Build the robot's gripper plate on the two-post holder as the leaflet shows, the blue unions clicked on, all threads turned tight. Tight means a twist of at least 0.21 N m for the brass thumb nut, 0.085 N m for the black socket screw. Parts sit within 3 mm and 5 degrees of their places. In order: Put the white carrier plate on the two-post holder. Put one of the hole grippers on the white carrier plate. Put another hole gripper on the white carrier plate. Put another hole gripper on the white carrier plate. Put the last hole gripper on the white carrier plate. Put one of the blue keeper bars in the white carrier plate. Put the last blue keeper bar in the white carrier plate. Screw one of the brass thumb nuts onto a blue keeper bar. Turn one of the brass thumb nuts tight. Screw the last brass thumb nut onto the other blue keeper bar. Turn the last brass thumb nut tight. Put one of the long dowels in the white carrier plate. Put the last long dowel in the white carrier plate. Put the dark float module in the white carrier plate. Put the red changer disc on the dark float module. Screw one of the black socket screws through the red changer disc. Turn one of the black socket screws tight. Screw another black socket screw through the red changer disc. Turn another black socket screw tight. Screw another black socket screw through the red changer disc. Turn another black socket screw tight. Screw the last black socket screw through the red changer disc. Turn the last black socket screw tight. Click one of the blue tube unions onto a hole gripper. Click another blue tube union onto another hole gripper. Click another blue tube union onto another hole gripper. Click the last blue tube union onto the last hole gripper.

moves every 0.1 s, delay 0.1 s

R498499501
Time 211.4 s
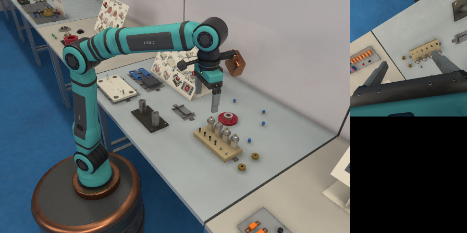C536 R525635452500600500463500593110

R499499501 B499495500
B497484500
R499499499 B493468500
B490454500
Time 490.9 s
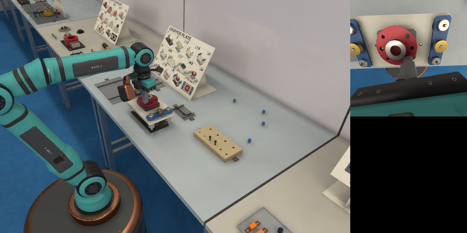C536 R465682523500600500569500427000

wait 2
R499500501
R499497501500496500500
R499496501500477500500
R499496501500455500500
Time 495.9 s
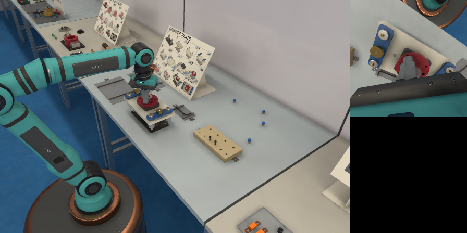C536 R466682523501600500410500543000

R497507501500580500500
R498507501500580500500
R498507501500580500500
R498507502500580501500
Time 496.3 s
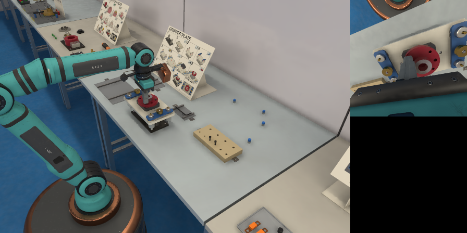C536 R466682523501600500462500592000

R498507502501580500500
R498507502500580500500
R498507502500580500500
R499507502500580501500
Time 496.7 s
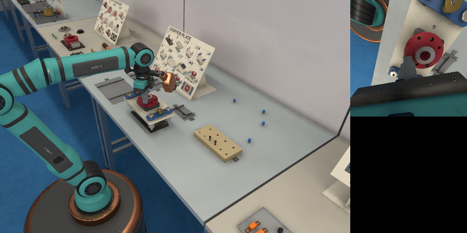C536 R465683523501600500551500586000

R499507502501580501500
R499507502501581500500
R500507502500581500500
R500507502500580500500
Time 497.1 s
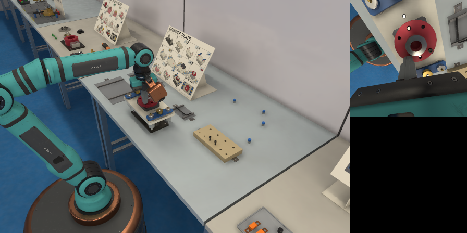C536 R465683523500600500595500530000

R500507502500580501500
R500507502501576501500
R501507502501557501500
R501507502500535500500
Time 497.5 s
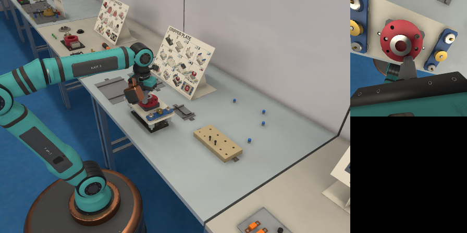C536 R465683523500600500586499450000

R501507502500516500500
hold
hold
hold
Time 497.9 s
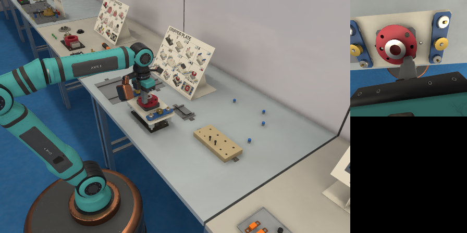C536 R465683523500600500568500427000

R501498502
R502489501500500500500
R507480499501495500500
R514474493501487500500
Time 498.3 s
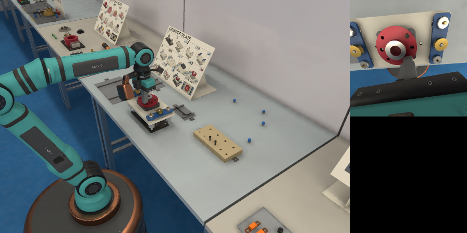C536 R466681523500600500569500427000

R528479485500477500500
R543487477500468500524
R555498471500462500500
R561505467500458500500
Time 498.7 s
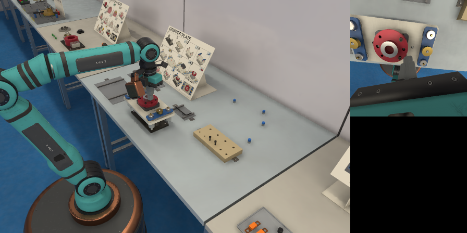C536 R476676518499600500586501449019

R564511465500456499500
R565514464499455499500
R565517464499454499500
R565518465499454499500
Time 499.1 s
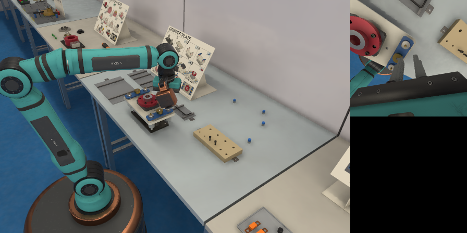C536 R496679507499600501600501494024

R564519465499454499500
R564520465500454498500
R564521465500454498500
R563523465500455499500
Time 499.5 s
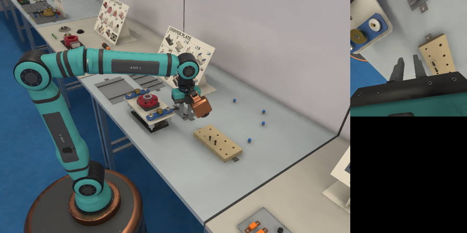C536 R515686497499600501591500541024

R560525467499457499500
R555526470499459499500
R543524476500466499500
R530521483500474499500
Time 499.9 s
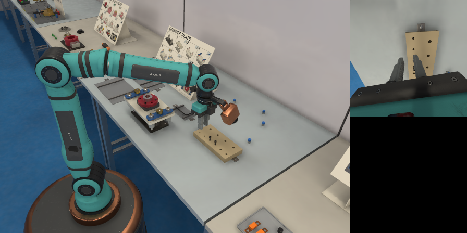C536 R531692488499600500568500573024

R516514491
R507507496
hold
hold
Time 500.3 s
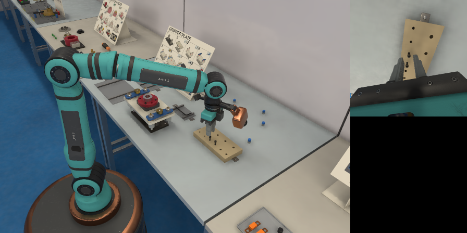C536 R537697485500600500554500584024

R500499500
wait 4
R499498501
hold
hold
R499505501
R499512501
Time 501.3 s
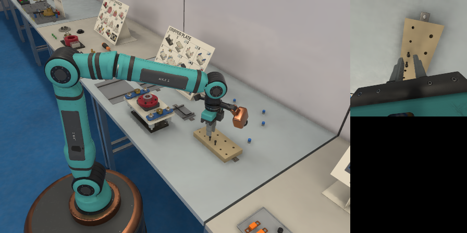C536 R537697485500600500554500584024

R499517501
R499518501
R498513501
hold
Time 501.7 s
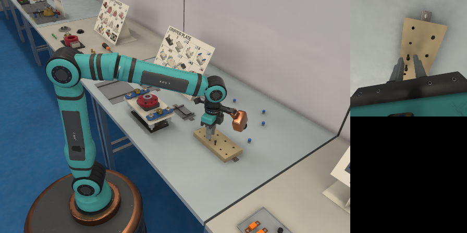C536 R537703485500600500554500584024

hold
R499499500500499500484
R499499500
hold
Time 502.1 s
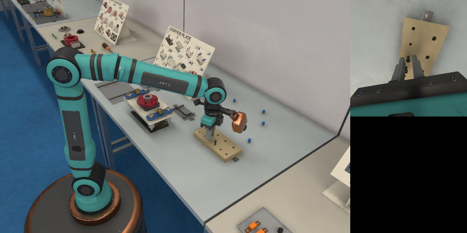C536 R537703485500600500554500584009

hold
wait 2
R499489500
R499477500
R499458500
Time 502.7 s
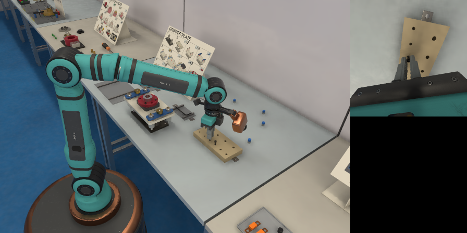C536 R537701485500600500554500584009

R498445501500498499500
R492440506500487500500
R484443513500473500500
R470453525500459500500
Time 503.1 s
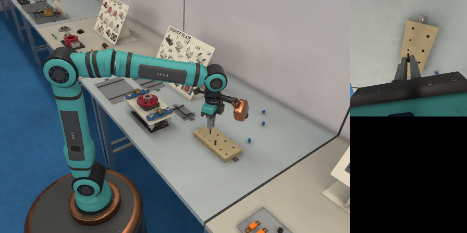C536 R536685487500600500545500589009

R457463535500449500500
R446473543500443500500
R441480547500440500500
R439485549500440500500
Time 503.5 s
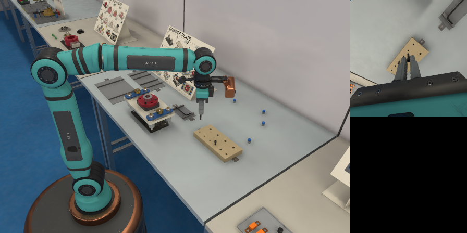C536 R522675498500600500491500600009

R438487549500440500500
R438488549500440501500
R438488549501439501500
R439488549501439501500
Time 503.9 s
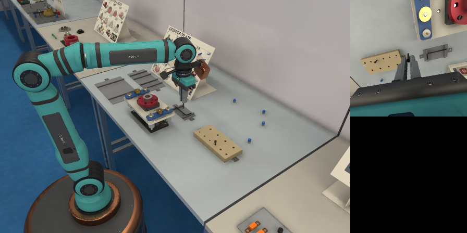C536 R504671513501600499433501574009

R438488549501439501500
R438488550501439501500
R438489549501440501500
R440492548501442501500
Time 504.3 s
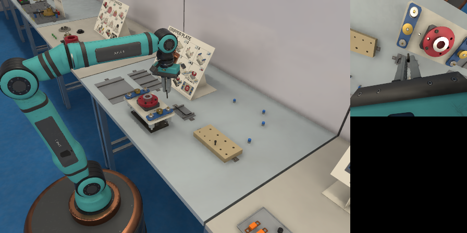C536 R488668527501600499404501527009

R444496544500445501500
R455504535500455501500
R468509525501465501500
R482509514501479501500
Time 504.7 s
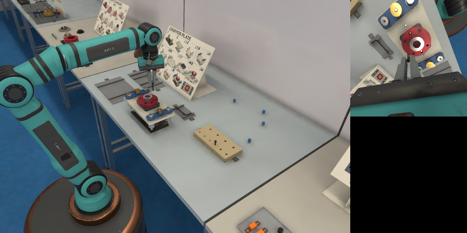C536 R471668540501600499405501468009

R491506507
R496503503
hold
hold
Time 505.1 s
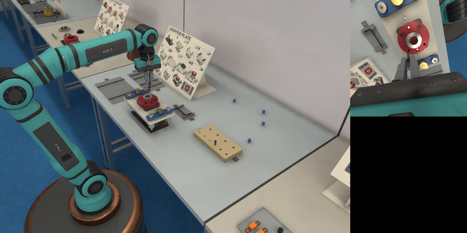C536 R469670542500600500409500459009

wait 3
R499499499
hold
hold
R499500499
R499501498
R499502498
R498504498
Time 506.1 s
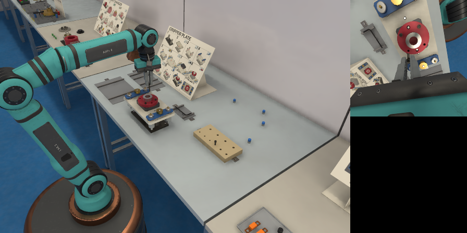C536 R469670542500600500409500459009

R498506499
R499507499
R499507499
R499507499
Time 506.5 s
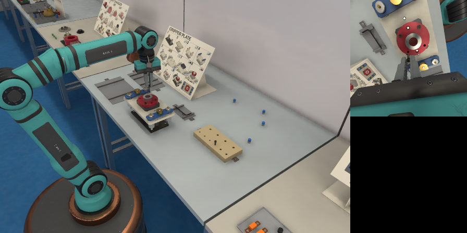C536 R469672542500600500409500459009

R499507499
R499507500
R499507500
R499507500
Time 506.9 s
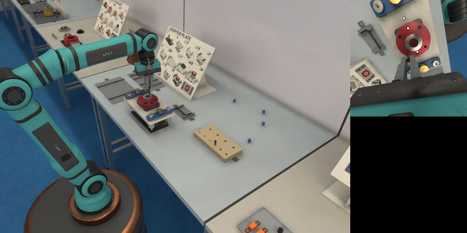C536 R469675542500600500409500459009

R499507500
R499507499
R499508499
R499508499
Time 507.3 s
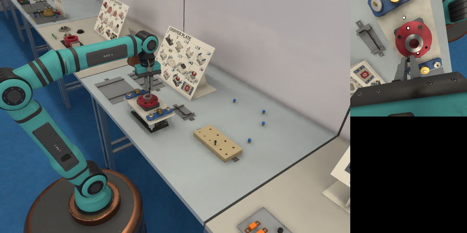C536 R469677542500600500409500459009

R499507500
R499507500
R500507500
R499507500
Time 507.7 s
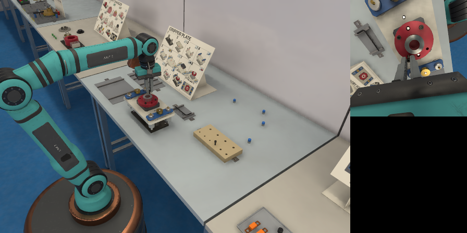C536 R469680542500600500409500459009

R499507500
R499507500
R499507499
R499505499
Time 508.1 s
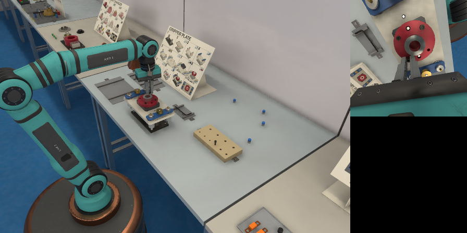C536 R469682542500600500409500459009

hold
R499500499500500500495
R499500499500500500495
hold
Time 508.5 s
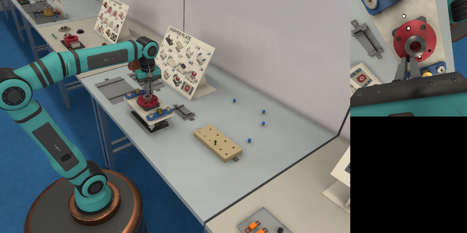C536 R469683542500600500409500459008

hold
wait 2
R499500500500522500500
R499500500500545500500
R499500500500565500500
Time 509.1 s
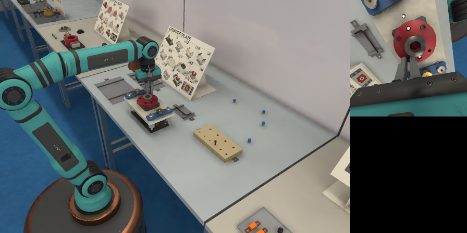C536 R469683542500600500405500467008

R498501500500573500500
R498501500500576500500
R498501500500573500500
R498501500500555500500
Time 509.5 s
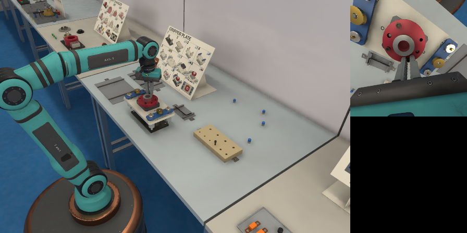C536 R469683542500600500408500540008

R498501500500533500510
R498500500500515500507
hold
R499499499
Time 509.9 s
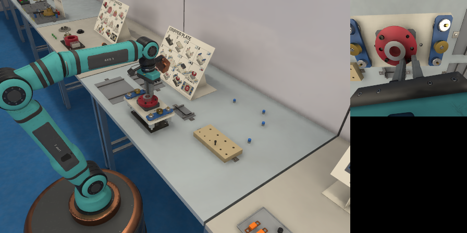C536 R469684542500600500430500571015

R500498499
R500494499
R500490500
R499490500
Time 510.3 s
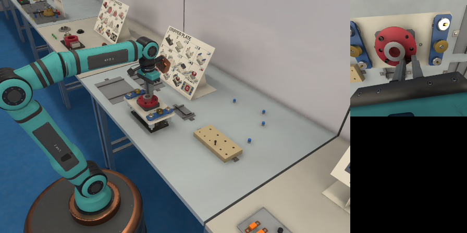C536 R469683542500600500430500572015

hold
hold
R499498499
R499499499500500500485
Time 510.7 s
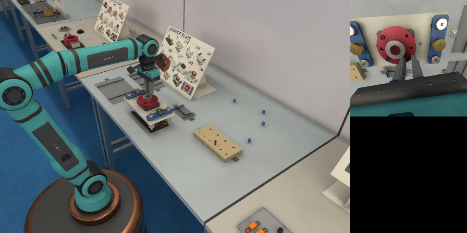C536 R469681542500600500430500572015

hold
hold
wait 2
R499502500
R499505500500503500500
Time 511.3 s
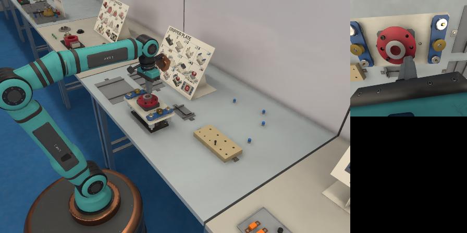C536 R469681542500600500430500572000

R499505500500521500500
R500503500500541500500
R500503500500558500500
R500503500500567500500
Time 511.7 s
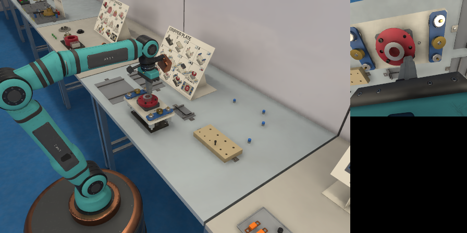C536 R469682542500600500449500586000

R499503499500571500500
R499503499500572500500
R499503499499572500500
R499503499499572500500
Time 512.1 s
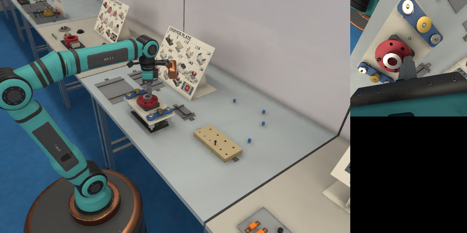C536 R469682542500600501519499598000

R499503499499572500500
R499504499499572500500
R499504499499572500500
R498504499500572500500
